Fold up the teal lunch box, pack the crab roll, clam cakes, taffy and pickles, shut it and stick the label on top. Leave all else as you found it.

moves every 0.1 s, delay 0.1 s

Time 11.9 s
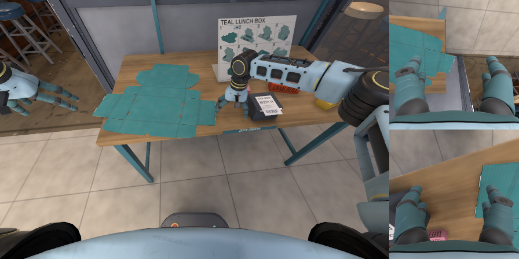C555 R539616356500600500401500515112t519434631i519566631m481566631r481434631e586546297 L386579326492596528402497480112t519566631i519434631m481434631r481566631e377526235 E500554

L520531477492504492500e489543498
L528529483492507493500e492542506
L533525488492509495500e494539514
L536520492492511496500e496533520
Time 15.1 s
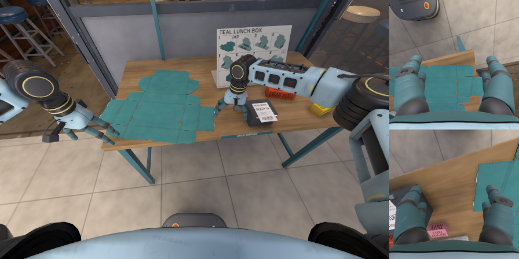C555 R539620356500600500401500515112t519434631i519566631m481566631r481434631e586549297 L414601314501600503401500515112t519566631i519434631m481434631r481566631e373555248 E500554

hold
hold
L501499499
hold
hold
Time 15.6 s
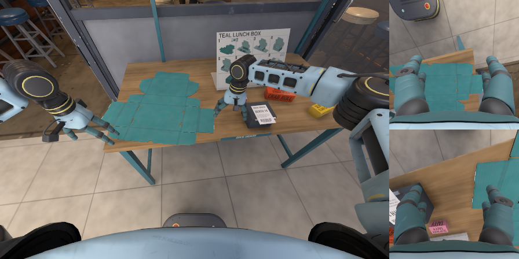C555 R539620356500600500401500515112t519434631i519566631m481566631r481434631e586549297 L414601314501600503401500515112t519566631i519434631m481434631r481566631e373554248 E500554

R501512498 L514505511
R501524498 L527513523
R502530499 L542521537
R502528500 L551525546
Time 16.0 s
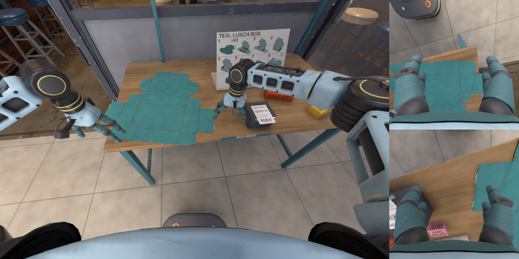C555 R539625356500600500401500515112t519434631i519566631m481566631r481434631e585551298 L419604319501600503401500515112t519566631i519434631m481434631r481566631e375558253 E500554

R501518499 L557527550
R501509498 L560528551
L560529551
L560529551
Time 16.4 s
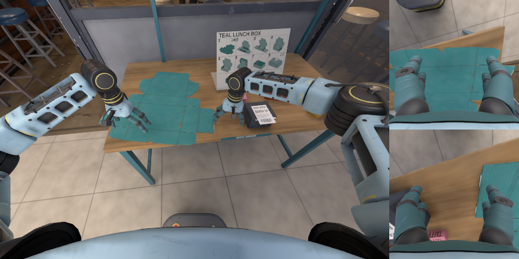C555 R539631356500600500401500515112t519434631i519566631m481566631r481434631e584554297 L438613336501600502401500515112t519566631i519434631m481434631r481566631e387569273 E500554

L559529551
L559528551
L556527548
L551525545
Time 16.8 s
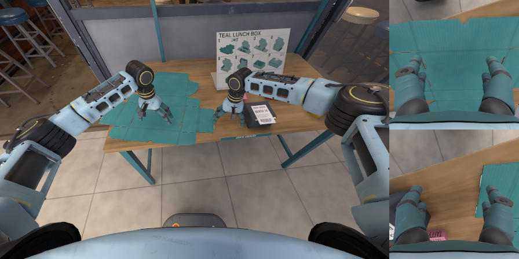C555 R539631356500600500401500515112t519434631i519566631m481566631r481434631e584554297 L458623354501600502401500515112t519566631i519434631m481434631r481566631e408574290 E500554

L541520536
L531514527
L518508515
hold
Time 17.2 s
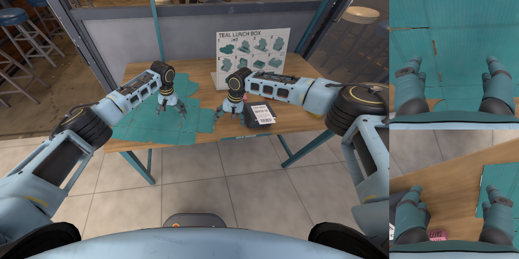C555 R539631355500600500401500515112t519434631i519566631m481566631r481434631e584554297 L471630366500600502401500515112t519566631i519434631m481434631r481566631e430573298 E500554

hold
hold
hold
hold
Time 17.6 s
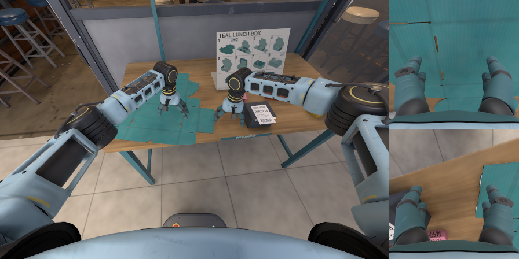C555 R539631356500600500401500515112t519434631i519566631m481566631r481434631e584554297 L472631367500600503401500515112t519566631i519434631m481434631r481566631e434573299 E500554

hold
hold
R499498498
L499499498
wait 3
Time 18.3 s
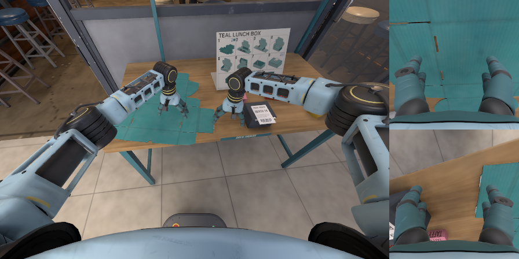C555 R539631355500600500401500515112t519434631i519566631m481566631r481434631e584554297 L472631367500600503401500515112t519566631i519434631m481434631r481566631e433573298 E500554

B502503501
B508513503
B515527505
L495502501 B522539508
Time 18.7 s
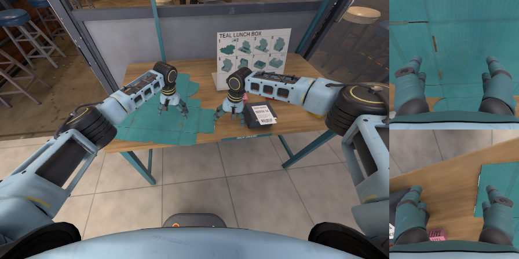C555 R538631356499600500401499515112t519434631i519566631m481566631r481434631e583554298 L472630367500600504401499515112t519566631i519434631m481434631r481566631e432573299 E500554

R495500501 B526545510
B526546510
B523541509
B518532507
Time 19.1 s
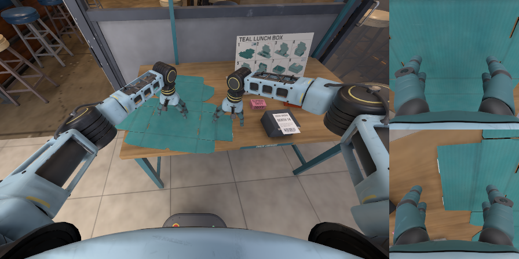C556 R539631355500600500401500515112t519434631i519566631m481566631r481434631e585554296 L472631367501600503401500515112t519566631i519434631m481434631r481566631e434573298 E500554

B511519504
hold
hold
hold
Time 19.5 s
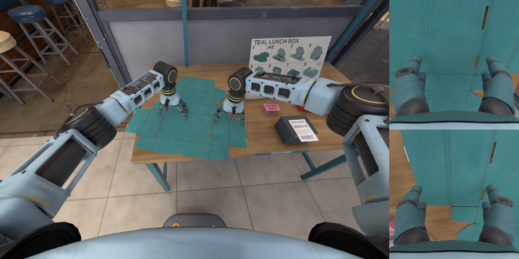C556 R540631355500600500401500515112t519434631i519566631m481566631r481434631e587554296 L473631366501600503401500515112t519566631i519434631m481434631r481566631e435573298 E500554

hold
hold
hold
hold
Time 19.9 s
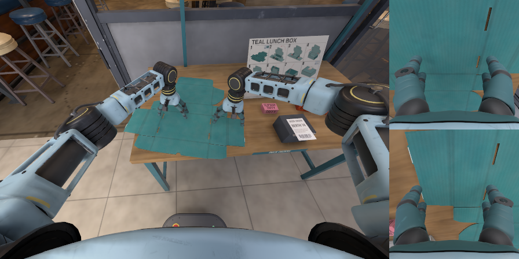C555 R539631355500600500401500515112t519434631i519566631m481566631r481434631e584554297 L472631367500600503401500515112t519566631i519434631m481434631r481566631e433573299 E500554

hold
hold
hold
hold
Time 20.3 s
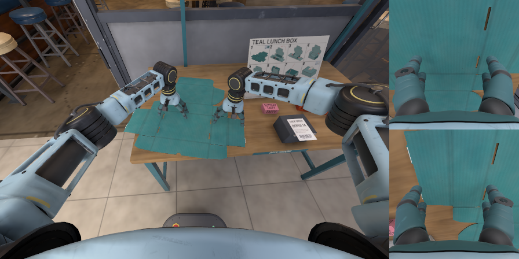C555 R539631355500600500401500515112t519434631i519566631m481566631r481434631e584554297 L472631367500600503401500515112t519566631i519434631m481434631r481566631e433573299 E500554

R500511500 L500511499
R501522500 L501522499
R501526500 L501526499
R500522500 L500523500
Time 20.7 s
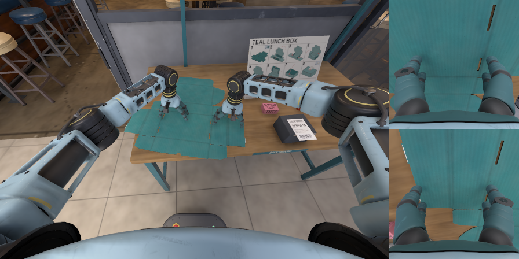C555 R540635356500600500401500515112t519434631i519566631m481566631r481434631e584556297 L473635367500600503401500515112t519566631i519434631m481434631r481566631e435574298 E500554

R500517499 L500518499
R500514499 L499515498
R500509499 L499510498
R500507499500499500500 L499508498
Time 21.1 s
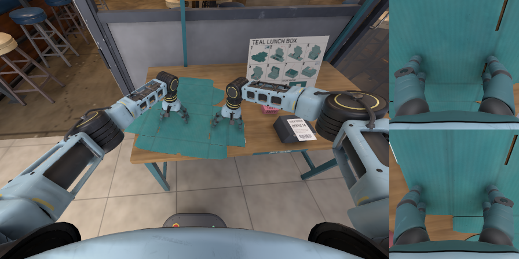C555 R540641356500600500401500515112t519434631i519566631m481566631r481434631e582560298 L473641368501600504401500515112t518567631i519433631m481434631r481566631e437576298 E500554

R500507497 L499508495
R500506493499498499500 L500508490499499500500
R501506488499497499500 L500508482499498500500t501498501i500501501
R502506483499496499500 L500508474499496500500i500502501
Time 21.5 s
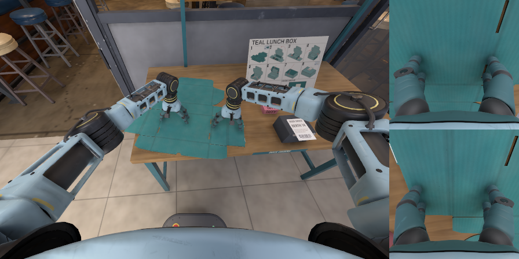C555 R540641356500600501401500514112t518434631i519567631m481567631r481434631e582560298 L473641367501600504401500514112t518568630i519433630m481434631r481567631e437576298 E500554

R503506478499494500500 L499507465499495500500
R503506475499493500500i500498501e515496494 L500507458499493500500t501496502r500498501
R503506473499492500500m500498501 L499507454498493500500t501495502i500504502
R503506472499492499500i500497502r500501501 L500507453498492500500m500502501e470514484
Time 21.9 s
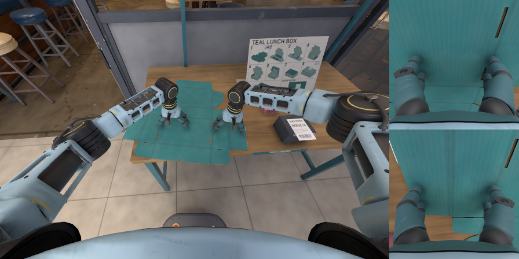C555 R540641350500600501400500508112t518433631i519568630m481567631r481433631e587558296 L473641356500600504400500507112t518569630i519432630m481433631r481567631e427581295 E500554

R503506471499492499500t500501501r500502501 L500507452497492500500t501494502i500505502e473511484
R503506471499492500500i500496502m500497501 L500507452497492500500i500506502r500497501
R502506471499492500500 L500507452497493500500i500507502m500503501
R501506472499492500500t501501500i500495501 L500507453498493500500t501495502
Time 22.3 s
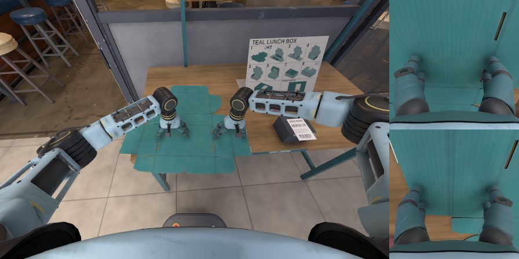C555 R541641341500600501400500498112t518433631i519568631m481567631r481433631e593556294 L473641341500600502400500498112t518567631i519431630m481433631r481567631e417585290 E500554

R501506477499493499500t501502500i500495501 L500507461498494500500t501495502i500507503
R501506482499495499500i500495501r500503501 L500507471498495499500i500507503
Ri500494502m500497502 L500507482i500508503m500504502r500497501
hold
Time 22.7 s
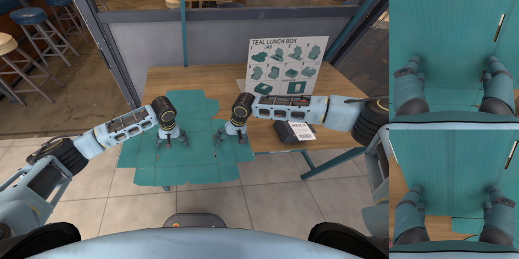C555 R541641334500600501400500491112t519434631i519568630m481567630r481433631e597556291 L473641330500600502400500491112t518567631i519432630m481433630r481567631e411587285 E500554

Rm500496502r500503501 Li500508503
Rt501502501i500493503r500504501 Li500508503
L499507496499500500500t501494502m500505501
Ri500493503m500495501 Li500509503
R501499494t500513500i500485501m500486500r500514500 Lm500505502r500496502
R500486491i500486500m500487500
